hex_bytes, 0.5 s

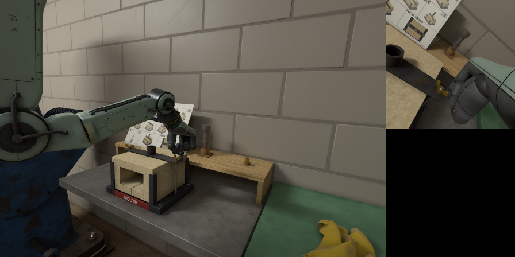R -41 245 735, 4 100 7, 53 -8 84, 0, tips 28 53 96, 22 63 151, 8 52 90, -13 48 80. Base. Camera 1222, 1 17 98, 100 -4 0

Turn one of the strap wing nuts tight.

85A7B47FC8007BDAFFFFF8008008008137CD7DC800800800800800800800800800
